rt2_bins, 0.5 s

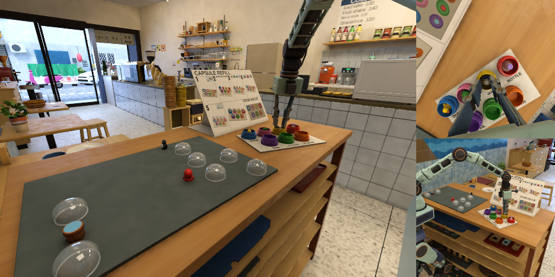R 507 -449 61, 8 -7 -99, -68 -74 0, 25. Base. Camera 135 304 272, 69 -63 -35, -67 -74 1

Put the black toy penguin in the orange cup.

0 156 199 143 131 132 89 195 128 128 128
